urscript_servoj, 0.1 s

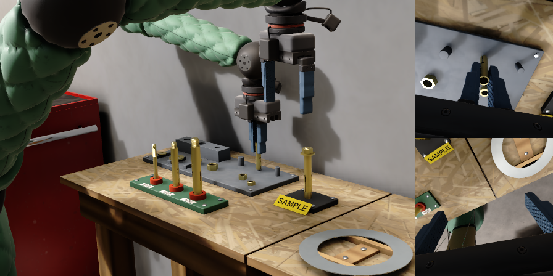R joints -12 127 27 111 127 -86 33, 620 -418 249, 0 0 -100, 0 -100 0, 110. L joints 118 19 -113 96 115 -75 83, 761 -62 57, 0 0 -100, 25 -97 0, 12. Torso joints 510. Camera -20 -1440 506, 41 87 -26, 90 -44 -5
servoj([-0.2157, 2.2181, 0.4740, 1.9456, 2.2220, -1.5043, 0.5810]) # right
rq_move(0) # right
servoj([2.0584, 0.3234, -1.9696, 1.6682, 2.0123, -1.3149, 1.4445]) # left
rq_move(228) # left
set_torso([0.510])

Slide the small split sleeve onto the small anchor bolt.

servoj([-0.2142, 2.2180, 0.4743, 1.9452, 2.2227, -1.5058, 0.5808]) # right
servoj([2.0908, 0.3252, -1.9474, 1.6516, 2.0465, -1.3562, 1.4392]) # left
rq_move(255) # left
set_torso([0.509])
